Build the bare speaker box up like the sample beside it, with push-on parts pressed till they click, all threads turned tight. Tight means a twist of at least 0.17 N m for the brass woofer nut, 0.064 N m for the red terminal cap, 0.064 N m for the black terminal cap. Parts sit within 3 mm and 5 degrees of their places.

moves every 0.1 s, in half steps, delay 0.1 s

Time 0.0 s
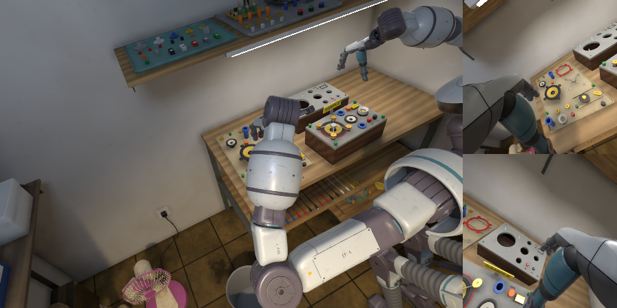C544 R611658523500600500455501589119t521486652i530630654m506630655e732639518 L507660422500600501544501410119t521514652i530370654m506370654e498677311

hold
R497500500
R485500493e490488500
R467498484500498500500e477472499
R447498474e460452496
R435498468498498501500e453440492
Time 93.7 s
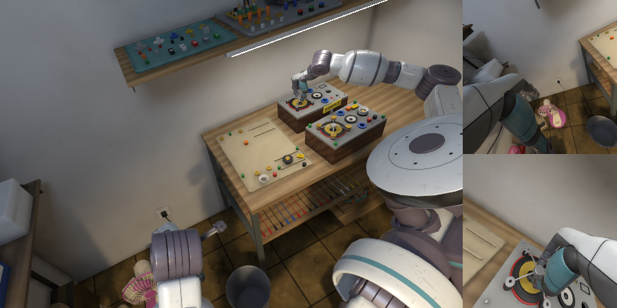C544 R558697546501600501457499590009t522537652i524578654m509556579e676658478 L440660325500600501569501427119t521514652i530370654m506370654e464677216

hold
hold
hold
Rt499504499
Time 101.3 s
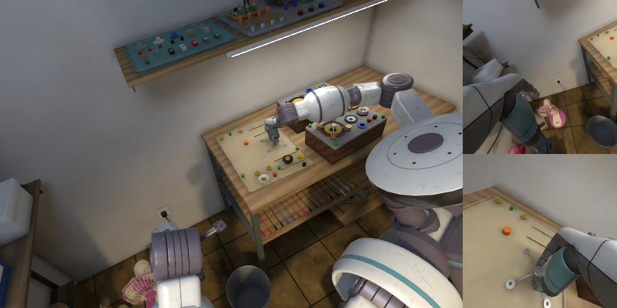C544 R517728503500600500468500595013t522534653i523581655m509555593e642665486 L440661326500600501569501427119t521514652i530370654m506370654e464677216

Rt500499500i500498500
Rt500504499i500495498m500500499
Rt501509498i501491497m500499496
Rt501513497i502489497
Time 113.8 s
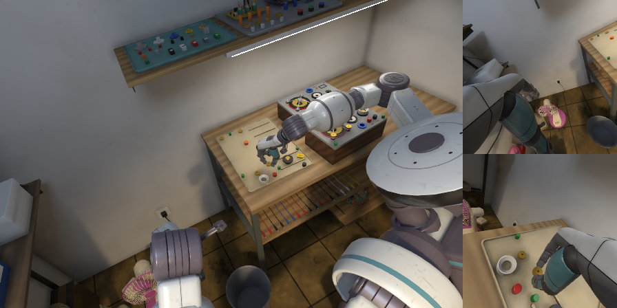C544 R507722459500600500416500555008t522537653i524576655m509554582e638664486 L440660326500600501569501427119t521514652i530370654m506370654e464677216

R501496502
R507480510m500501499
R514464522500498500500
R529452543500496500500e545472495
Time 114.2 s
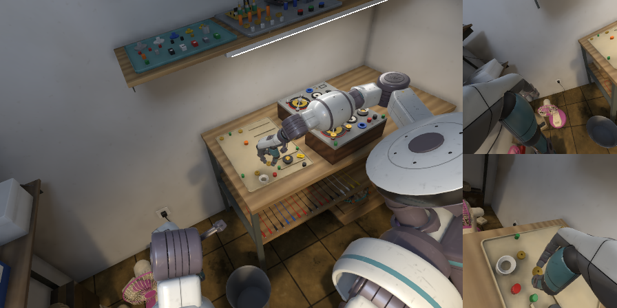C544 R507720460500600499416500555008t522537653i524576655m509555579e639663486 L440661326500600501569501427119t521514652i530370654m506370654e464677216

R541448564500494500500
R549450576500494500500
R550456577500492500500
R550460580500492500500
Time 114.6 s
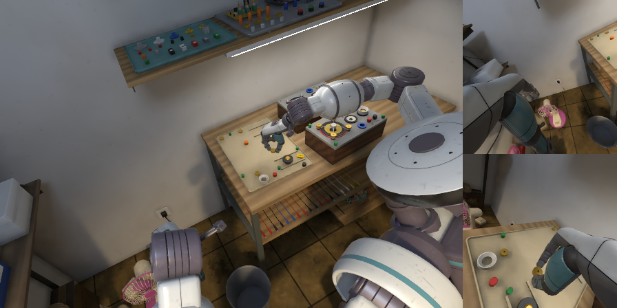C544 R515710472500600500414500552009t522537653i524576655m509555578e651659485 L440660325500600501569501427119t521514652i530370654m506370654e464677216

R551464582500492500500e563490485
R551466582500494500500
R553466580500494500500
R554470582500492500500
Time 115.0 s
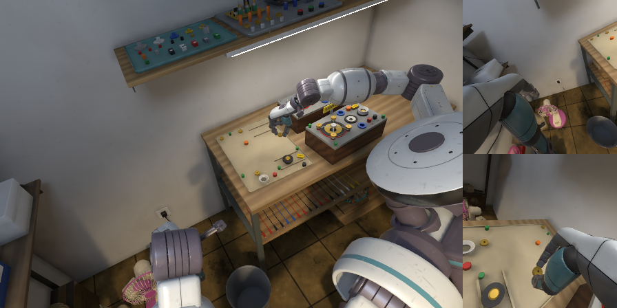C544 R526702489500600500412500547009t522537653i524576655m509555578e664658482 L440660326500600501569501427119t521514652i530370654m506370654e464677216

R553472585502492499500
R552474583502492499500e533498488
R554476582500492500500e529496489
R555476584500494500500e525496490
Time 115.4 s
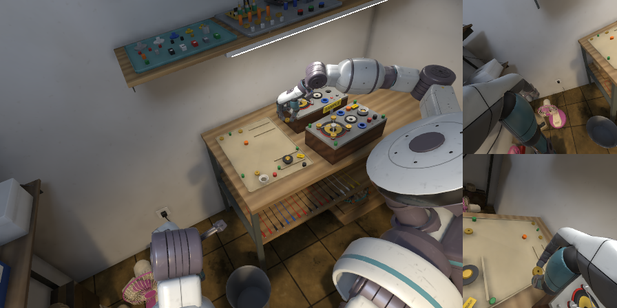C544 R537696506500600500409500541009t522537653i524576655m509555578e673658479 L440660326500600501569501427119t521514652i530370654m506370654e464677216

R553478585500494500500
R552486583500492500500
R549496576502492499500
R533510553
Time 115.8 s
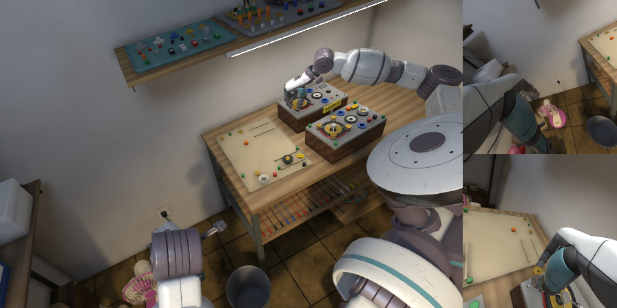C544 R548692524500600500407500536009t522537653i524576655m509555578e678658477 L440660325500600501569501427119t521514652i530370654m506370654e464677216

R516524526
R504518509500500500500
R501506502
hold
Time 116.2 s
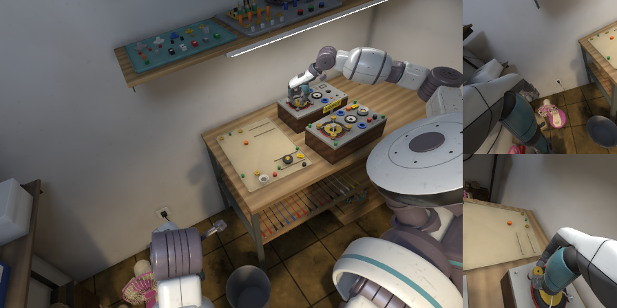C544 R553695532500600500406500534009t522537653i524576655m509555578e679660477 L440660326500600501569501427119t521514652i530370654m506370654e464677216

hold
R499502498497500500500
R498504497494500499500
R499506498
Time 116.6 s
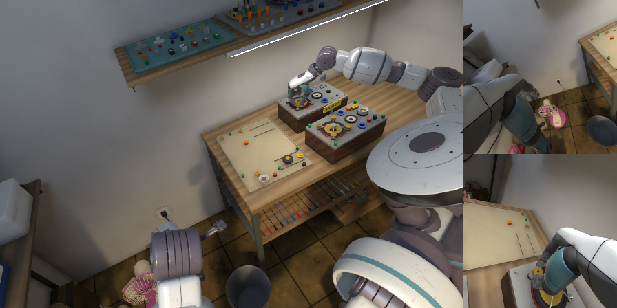C544 R553695532500600499406500534009t522537653i524576655m509555578e679660477 L440660326500600501569501427119t521514652i530370654m506370654e464677216

R499506498
R500504500
R500502500
hold
